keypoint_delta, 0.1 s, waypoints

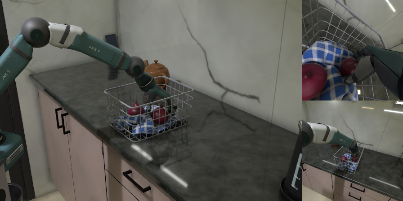R 22 620 1325, -9 100 3, 97 8 22, 65, tips 15 6 125, 21 86 125, 4 88 126. Camera 674, -1 39 92, 100 2 0

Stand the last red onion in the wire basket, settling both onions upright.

R502508501508499498478501493t500511500i499495500m500496499
